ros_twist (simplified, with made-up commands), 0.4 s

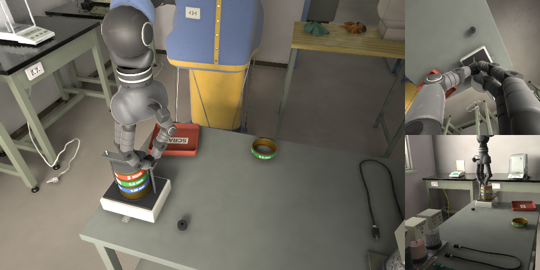R 892 47 169, 0 0 -100, 79 -61 0, 9, tips 0 -15 176, 15 19 177, -15 13 177. Base. Camera 1289 267 580, -75 -19 -63, -24 97 -1

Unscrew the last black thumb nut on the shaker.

twist: {linear: {x: 0.006, y: 0.002, z: 0.003}, angular: {x: 0.01, y: 0.01, z: -0.11}}
gripper: {position: 0.013}
thumb: {thumb_x: 0.000, thumb_y: -0.073, thumb_z: 0.034}
index: {index_x: 0.000, index_y: 0.058, index_z: 0.020}
middle: {middle_x: 0.000, middle_y: 0.044, middle_z: 0.018}
cmd_vel: {linear: {x: 0.000, y: 0.000}, angular: {z: 0.000}}
